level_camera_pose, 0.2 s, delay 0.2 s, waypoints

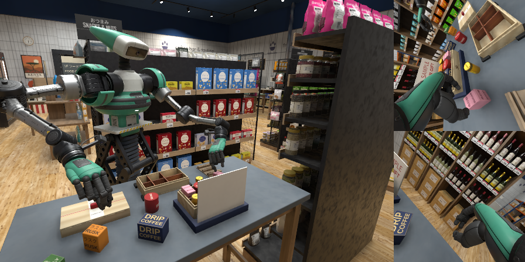R -247 327 466, 29 93 -21, 73 -36 -58, 11, tips 15 34 124, 24 60 125, 7 60 125, -10 40 66, -21 39 60. L 113 421 901, 27 94 -20, 61 -1 79, 32, tips 15 -14 125, 15 -79 126, 6 -43 74, -10 -40 66, -21 -40 60. Base. Camera 518, 0 26 97, 100 -1 0
R438582367529593479573464442011t500500500i500500500m500500500r500500500l500500500 L528605475527594480561499579032t500500500i500500500m500500500r500500500l500500500 B500500500

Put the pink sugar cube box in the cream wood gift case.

Rt500501500m500499500 L529612476527594480561499579032t500499500i499500500l500500499
